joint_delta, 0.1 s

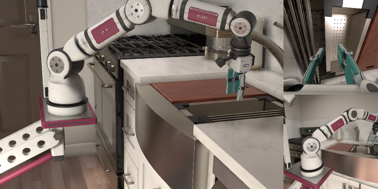R joints 40 51 0 50 14 83 -43, 860 -387 969, 10 22 -97, -2 98 21, 41. Torso joints 324. Camera 178 -1566 1355, 27 92 -29, 96 -28 1

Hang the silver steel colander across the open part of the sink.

done
